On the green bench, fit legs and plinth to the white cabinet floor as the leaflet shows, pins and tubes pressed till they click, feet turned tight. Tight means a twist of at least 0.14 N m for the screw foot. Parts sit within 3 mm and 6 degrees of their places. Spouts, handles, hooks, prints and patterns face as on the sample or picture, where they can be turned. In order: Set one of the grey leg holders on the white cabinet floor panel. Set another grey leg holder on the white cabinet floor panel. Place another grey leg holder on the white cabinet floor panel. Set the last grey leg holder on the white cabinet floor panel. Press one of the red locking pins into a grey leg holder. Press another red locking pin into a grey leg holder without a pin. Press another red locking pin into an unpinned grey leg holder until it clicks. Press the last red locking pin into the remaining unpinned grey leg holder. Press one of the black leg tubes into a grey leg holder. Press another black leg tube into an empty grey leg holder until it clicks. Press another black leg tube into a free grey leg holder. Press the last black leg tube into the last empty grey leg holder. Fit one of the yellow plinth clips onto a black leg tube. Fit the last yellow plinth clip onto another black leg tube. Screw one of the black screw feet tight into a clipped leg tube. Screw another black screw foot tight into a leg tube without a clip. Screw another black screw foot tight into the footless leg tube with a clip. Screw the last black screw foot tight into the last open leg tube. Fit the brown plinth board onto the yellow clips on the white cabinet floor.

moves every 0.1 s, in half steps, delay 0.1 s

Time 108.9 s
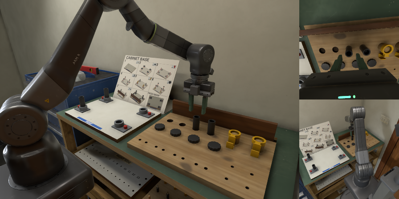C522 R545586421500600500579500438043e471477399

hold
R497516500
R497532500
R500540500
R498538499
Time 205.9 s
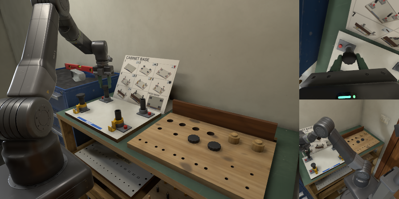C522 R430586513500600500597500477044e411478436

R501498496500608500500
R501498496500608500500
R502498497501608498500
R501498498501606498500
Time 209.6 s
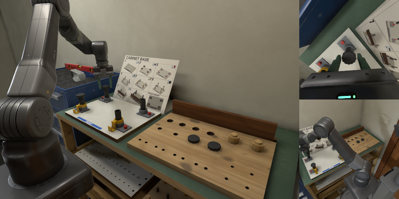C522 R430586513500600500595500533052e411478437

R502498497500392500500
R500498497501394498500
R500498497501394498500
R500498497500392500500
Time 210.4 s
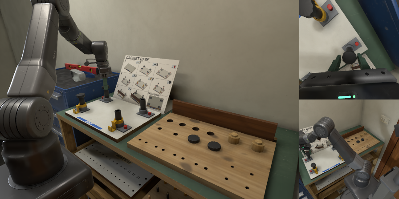C522 R430586512500600500461500592052e411478436

R500498497500394500500
R501498498500392500500
R501498498500416500500
R500498497502462501500
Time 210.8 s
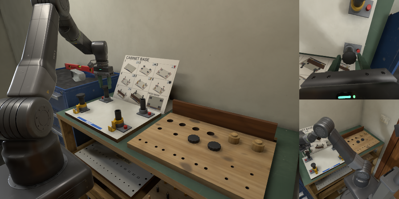C522 R430586513500600499407500537052e411478437

R500498497502492501500
hold
R500498497500500500489
hold
hold
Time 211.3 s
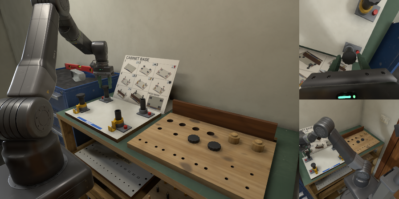C522 R430586513500600500404500528052e411478436

hold
hold
hold
R502498497500526500500
R502498497500570500500
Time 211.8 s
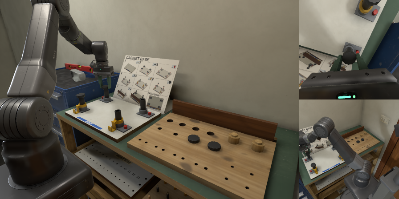C522 R430586513500600500404500528044e411478436

R501498498500598500500
R501498498500608500500
R500498497501610498500
R500498497501610498500
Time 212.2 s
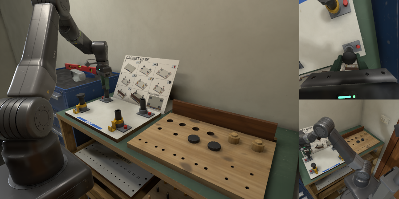C522 R430586513500600500450500586044e411478437

R500498497500608500500
R501498498500608500500
R502498497500610500500
R502498497500610500500
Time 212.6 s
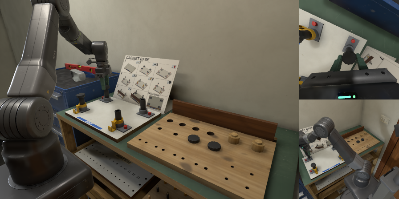C522 R430586513500600500519500598044e411478437

R500498497500610500500
R500498497500610500500
R500498497500608500500
R501498498500608500500
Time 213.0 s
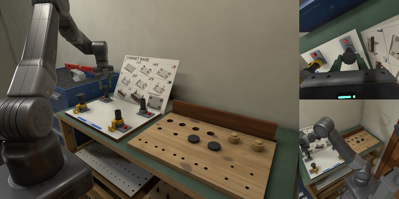C522 R430586513500600500591500542044e411478437

R501498498500610500500
R501498496500610500500
R501498496500610500500
R500498497500608500500
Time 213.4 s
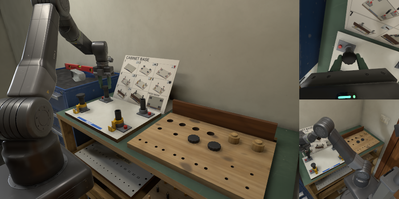C522 R430586513500600500596500471044e411478437

R500498497500608500500
R500498497500610500500
R501498498500610500500
R501498498500610500500
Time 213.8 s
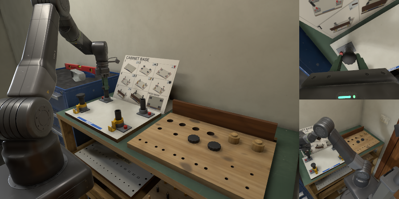C522 R430586513500600500534500406044e411478437

R500498497501610498500
R500498497501608498500
R501498498500608500500
R501498498500610500500
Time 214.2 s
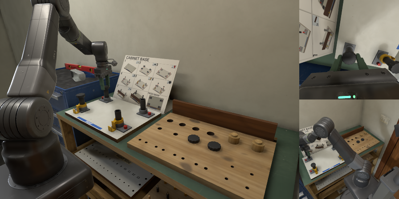C522 R430587513500600500454500411044e411478437

R500498497500586500500
R500498497503542500500
hold
R501498498500504500500
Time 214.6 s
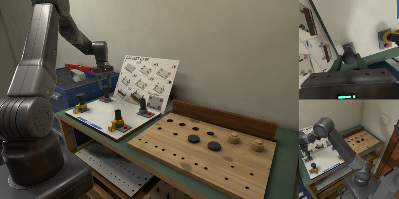C522 R430587513500600500418500443044e411478437

hold
hold
R500498497501500498509
hold
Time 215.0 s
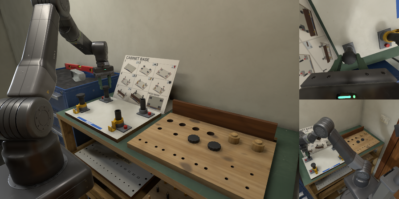C522 R430587513500600499417500444044e411478437

hold
R502498497502502501500
hold
hold
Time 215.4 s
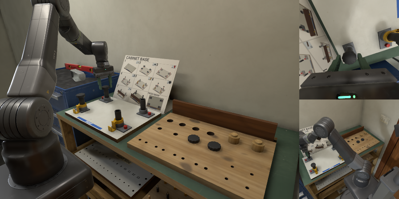C522 R430587513500600500417500444053e411478437

R500488497
R500470497
R518462478500490500506
R546464449500476500500
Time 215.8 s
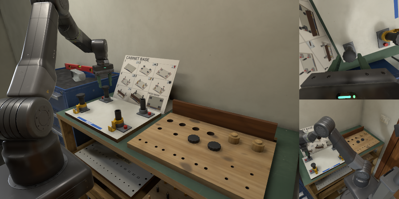C522 R431583512500600500418500443059e411477435

R569476424500466500500
R579492414500462500500
R582502413500460500500
R583504412498458499500
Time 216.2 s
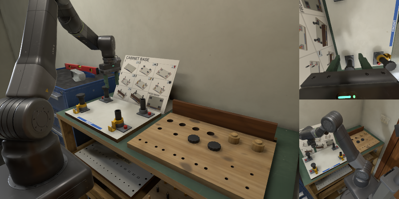C522 R444579498500600500432500427059e417469425

R582504409498458499500
R583504412500458500500
R583504412500458500500
R581506411498458499500
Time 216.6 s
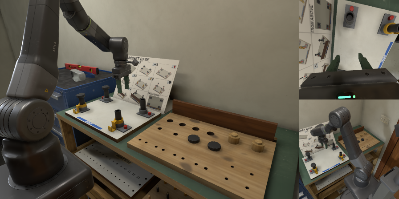C522 R464580477499600500462500407059e425465416

R581506411498458499500
R582504413501458498500
R582504413501458498500
R581504411498458499500
